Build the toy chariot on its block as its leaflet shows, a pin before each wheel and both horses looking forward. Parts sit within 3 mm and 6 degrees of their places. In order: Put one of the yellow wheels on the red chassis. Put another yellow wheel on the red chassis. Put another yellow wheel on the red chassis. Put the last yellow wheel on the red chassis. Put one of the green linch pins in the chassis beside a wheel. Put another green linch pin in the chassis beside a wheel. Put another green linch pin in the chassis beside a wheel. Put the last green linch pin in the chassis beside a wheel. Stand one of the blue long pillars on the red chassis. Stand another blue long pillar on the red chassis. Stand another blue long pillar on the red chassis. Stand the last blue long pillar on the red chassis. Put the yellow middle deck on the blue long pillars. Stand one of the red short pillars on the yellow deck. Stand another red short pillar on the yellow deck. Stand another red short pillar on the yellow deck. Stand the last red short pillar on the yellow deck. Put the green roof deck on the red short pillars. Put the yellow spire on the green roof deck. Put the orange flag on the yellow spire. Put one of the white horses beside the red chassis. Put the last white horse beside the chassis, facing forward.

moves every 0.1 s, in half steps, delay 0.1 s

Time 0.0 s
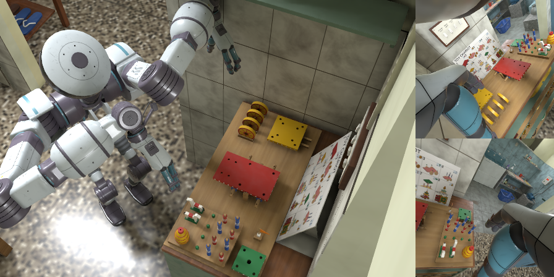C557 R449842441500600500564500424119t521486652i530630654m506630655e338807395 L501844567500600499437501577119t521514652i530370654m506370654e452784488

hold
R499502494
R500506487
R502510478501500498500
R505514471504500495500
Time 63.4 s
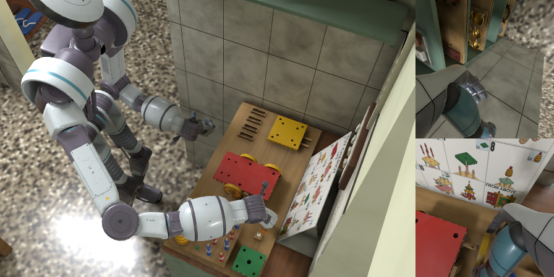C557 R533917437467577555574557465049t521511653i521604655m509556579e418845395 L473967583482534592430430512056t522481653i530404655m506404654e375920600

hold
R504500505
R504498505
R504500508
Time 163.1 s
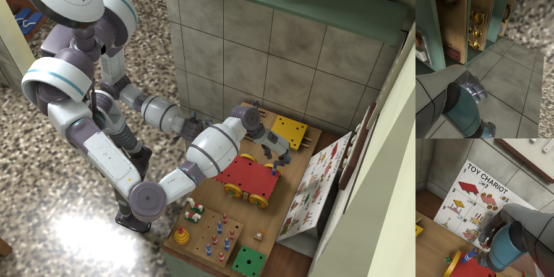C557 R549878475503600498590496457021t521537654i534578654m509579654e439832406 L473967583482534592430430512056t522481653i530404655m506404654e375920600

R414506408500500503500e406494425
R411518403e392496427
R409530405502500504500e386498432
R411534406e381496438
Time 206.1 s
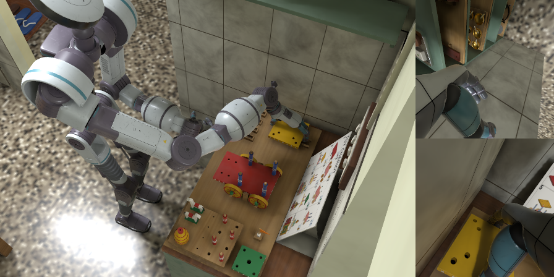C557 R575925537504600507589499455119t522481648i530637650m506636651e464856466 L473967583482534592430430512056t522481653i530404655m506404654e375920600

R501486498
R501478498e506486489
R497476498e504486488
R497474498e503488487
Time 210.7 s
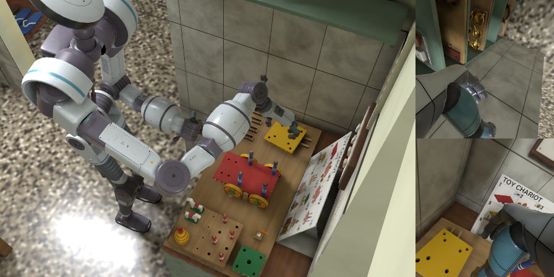C557 R560886513506600508589499455072t522504654i529591655m506602655e457842432 L473967583482534592430430512056t522481653i530404655m506404654e375920600

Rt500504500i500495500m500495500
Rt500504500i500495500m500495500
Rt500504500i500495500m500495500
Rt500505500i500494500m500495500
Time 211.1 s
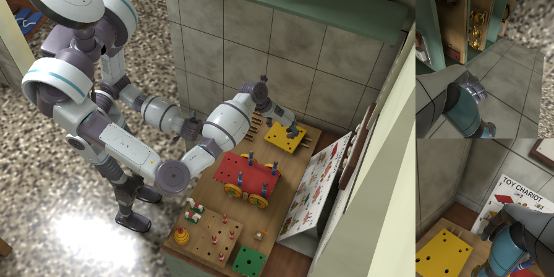C557 R560886513506600508589499455059t522510654i529584655m506595655e457842432 L473967583482534592430430512056t522481653i530404655m506404654e375920600

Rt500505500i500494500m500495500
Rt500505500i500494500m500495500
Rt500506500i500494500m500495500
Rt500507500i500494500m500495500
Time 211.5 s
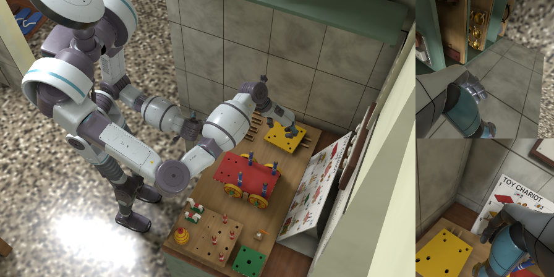C557 R560886513506600508589499455048t522515654i529577655m506590655e457842432 L473967583482534592430430512056t522481653i530404655m506404654e375920600

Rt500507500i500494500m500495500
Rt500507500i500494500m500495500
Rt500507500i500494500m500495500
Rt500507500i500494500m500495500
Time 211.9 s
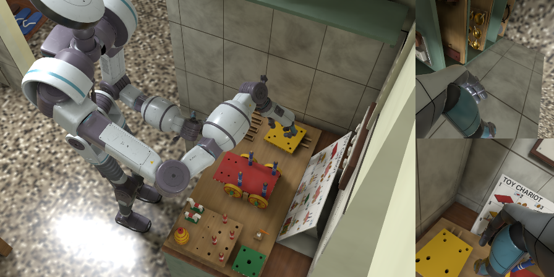C557 R560886513506600508589499455033t522523654i529570655m506583655e457842432 L473967583482534592430430512056t522481653i530404655m506404654e375920600

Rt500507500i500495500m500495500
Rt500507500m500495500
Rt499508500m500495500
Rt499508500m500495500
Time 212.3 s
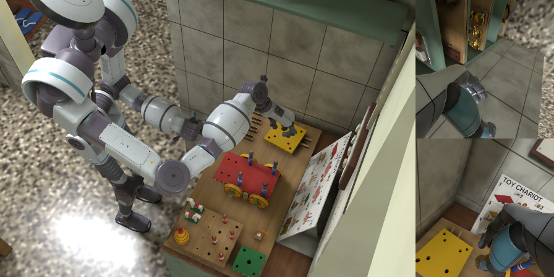C557 R560886513506600508589499455017t522533654i529564655m506576655e457842432 L473967583482534592430430512056t522481653i530404655m506404654e375920600

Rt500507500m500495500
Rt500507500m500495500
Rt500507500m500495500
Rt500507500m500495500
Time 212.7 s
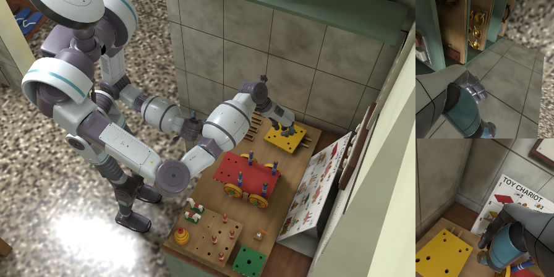C557 R560886513506600508589499455006t521541654i529564655m506571655e457842432 L473967583482534592430430512056t522481653i530404655m506404654e375920600

R500504503500496500500t500501500i500509500m500503500
R505512509498482499500t500495499i500510499m500508499
R508526516496466499500t500491500i500515501m500511500
R511536521494452498500t500489500i500513500m500511500
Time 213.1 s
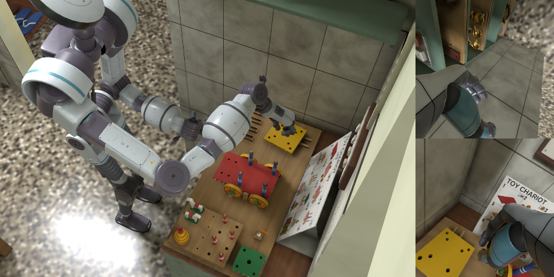C557 R561888514505600508593498462011t521542653i529572654m506574654e457842432 L473967583482534592430430512056t522481653i530404655m506404654e375920600

R513542525494442498500t500489500i500512500m500511500e494498488
R515544527492436497500t500489500i500511499m500511500
R515544527492434497500t500489500i500511500m500511500
R515546527494434498500t500489500i500511500m500511500
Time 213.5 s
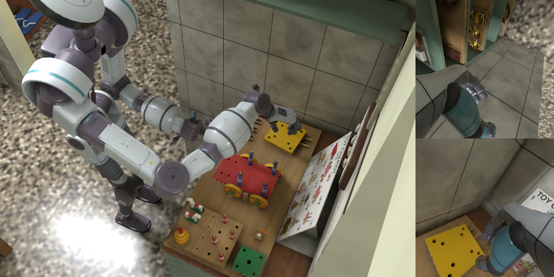C557 R564898520504600503600496508043t521527654i529590655m506590654e456842431 L473967583482534592430430512056t522481653i530404655m506404654e375920600

R516544528494434498500t500488500i500511500m500511500
R516544528494434498500t500488500i500511500m500511500e513490515
R514546528494434498500t500488500i500511500m500511500e517490523
R515546527494434498500t500489500i500511500m500511500
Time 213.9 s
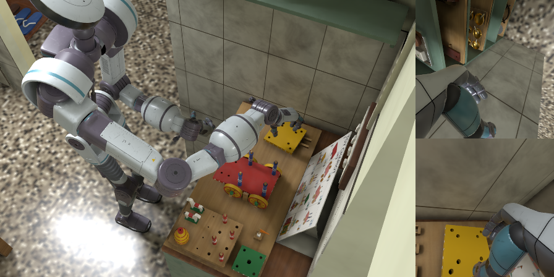C557 R567907526504600499585497552071t521512654i529604655m506604654e459841434 L473967583482534592430430512056t522481653i530404655m506404654e375920600

R513542525494438498500t500489500i500511500m500511500
R513538523494444498500t500489500i500511500m500511500
R508534519497456498500t500489500i500511500m500511500
R506526512498476499500t500489499i500510500m500511500
